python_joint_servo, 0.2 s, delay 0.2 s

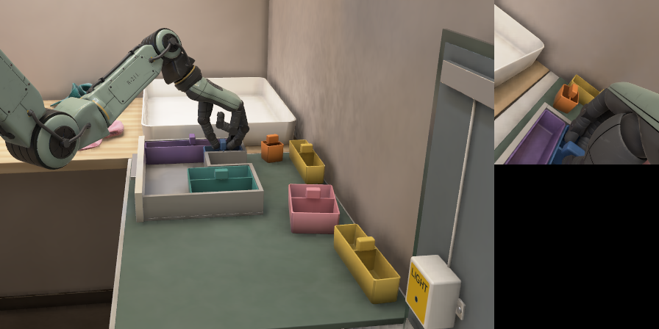R joints -50 30 85 -29 -86 44, 577 453 79, 5 1 -100, 100 1 5, 14, tips 20 39 148, 30 72 150, 8 72 150, -13 51 67. Torso joints 634. Base. Camera 437 -825 528, 14 92 -37, 99 -15 1
arm.servo_j([-0.869, 0.521, 1.478, -0.499, -1.497, 0.767])
arm.gripper.move(0.014)
arm.move_thumb(0.020, 0.039, 0.148)
arm.move_index(0.030, 0.072, 0.150)
arm.move_middle(0.008, 0.072, 0.150)
arm.move_ring(-0.013, 0.051, 0.067)
torso.move(0.634)
base.move(0.000, 0.000, 0.000)

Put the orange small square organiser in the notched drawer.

arm.servo_j([-0.867, 0.540, 1.503, -0.497, -1.538, 0.732])
arm.gripper.move(0.024)
arm.move_thumb(0.020, 0.035, 0.148)
arm.move_index(0.030, 0.078, 0.150)
arm.move_middle(0.008, 0.077, 0.150)
arm.move_ring(-0.013, 0.048, 0.075)
